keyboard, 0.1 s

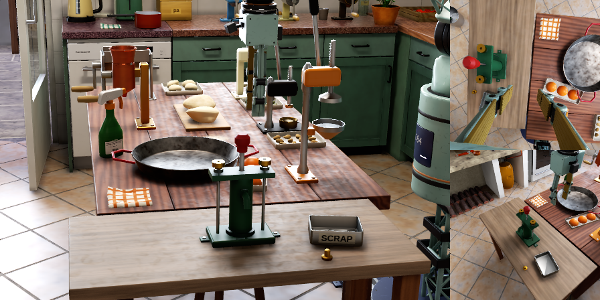R 88 498 1915, 0 100 1, -14 -1 99, 72. Camera 1562, 0 31 95, 100 -1 0

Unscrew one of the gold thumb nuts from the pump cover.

> d4 r4 s22
